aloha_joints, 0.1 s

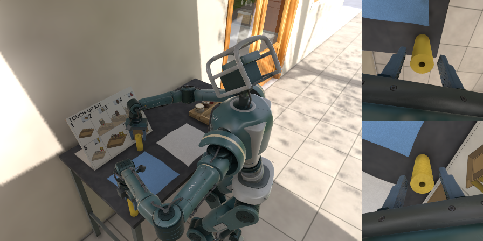R joints 80 0 -79 54 -105 93 -60, 555 15 83, 0 0 -100, 93 38 0, 57. L joints 89 83 -96 117 86 -83 100, 364 382 83, 0 0 -100, -91 41 0, 57. Torso joints 376. Base. Camera -103 901 1014, 33 -73 -60, -91 -41 -1
[1.548, 1.453, -1.682, 2.048, 1.508, -1.449, 1.746, 0.52, 1.394, 0.004, -1.372, 0.939, -1.827, 1.621, -1.048, 0.51, 0.376, 0.000, 0.000, 0.000]

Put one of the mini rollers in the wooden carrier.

[1.548, 1.453, -1.682, 2.048, 1.508, -1.449, 1.746, 0.25, 1.394, 0.004, -1.372, 0.939, -1.827, 1.621, -1.048, 0.25, 0.376, 0.000, 0.000, 0.000]
